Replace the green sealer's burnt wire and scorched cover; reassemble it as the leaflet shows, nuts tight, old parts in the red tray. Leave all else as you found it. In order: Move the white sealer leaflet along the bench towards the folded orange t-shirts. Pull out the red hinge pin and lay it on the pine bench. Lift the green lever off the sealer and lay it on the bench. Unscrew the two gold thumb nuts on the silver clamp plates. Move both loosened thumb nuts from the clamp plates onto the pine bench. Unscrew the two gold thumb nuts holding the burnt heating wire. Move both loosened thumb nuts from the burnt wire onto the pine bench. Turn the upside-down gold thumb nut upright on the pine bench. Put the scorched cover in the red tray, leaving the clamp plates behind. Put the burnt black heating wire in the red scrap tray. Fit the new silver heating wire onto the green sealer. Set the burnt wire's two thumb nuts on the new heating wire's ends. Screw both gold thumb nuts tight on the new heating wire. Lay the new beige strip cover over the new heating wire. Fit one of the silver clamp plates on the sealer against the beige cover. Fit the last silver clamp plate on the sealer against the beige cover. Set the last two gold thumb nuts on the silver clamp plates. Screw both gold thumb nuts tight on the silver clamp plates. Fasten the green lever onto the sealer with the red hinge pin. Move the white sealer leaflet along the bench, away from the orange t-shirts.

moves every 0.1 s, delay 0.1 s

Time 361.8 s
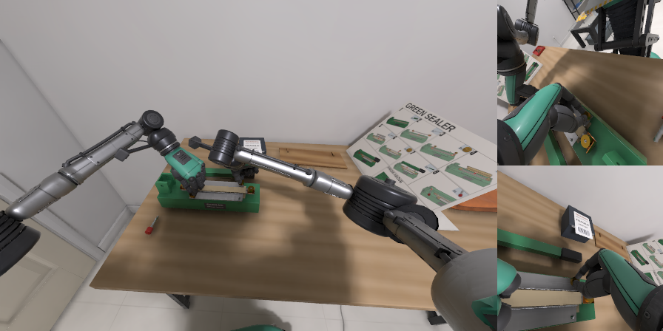C541 R496599349500600500542500591000t515538625i516557625m507543575r490540566l479539560e566567301 L459599335501600500411501546000t515461624i516443625m506456575r490460566l479461559e408559274 E490533

R500499500500450500500t500498500 L500499499500450500500t500501500
R500499499500440500500t500500499e550488488 L500500499500440500500e461506460
R500499499500439501500i500500499 L500500499500439499500
R500499499500442502500t500501500 L500500500500442499500
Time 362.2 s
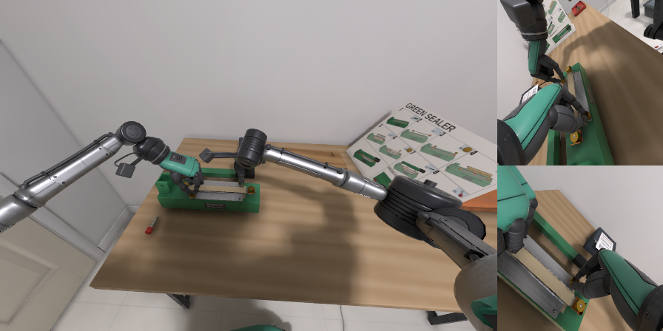C541 R496599349501600500474500597000t515537625i516556626m507543575r490540566l479539560e580564298 L458599336499600500403499477000t515462624i516444626m506456575r490460566l479461559e397562263 E490533

R501500500500445502500e524485494 L501500499500445499500e486507476
R501500501501447502500 L502500500501447500500e501523484
R501499501500448502500 L501500500501448500500i500501499e509527492
R500499501500447501500 L500500500500447500500
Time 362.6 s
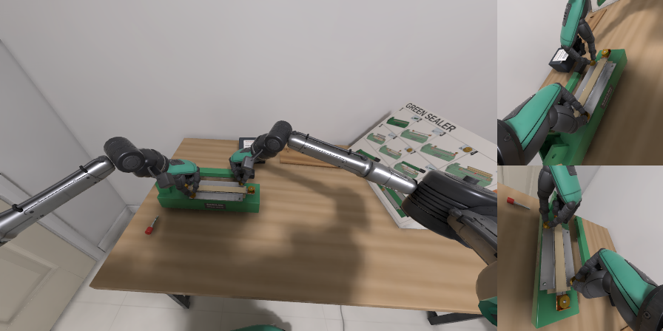C541 R497599349501600501413501550000t515537625i516557626m507543575r490540566l479539560e590558295 L458599335500600500447500415000t515462624i516444626m506456575r490460566l479461559e390565252 E490533

R499499501500445501500 L500500501500445500500
R499500500500443501500i500499500 L500500501500443501500
R499500500500441501500 L500500501500441501500
R499501500500448500500 L500501500499448501500
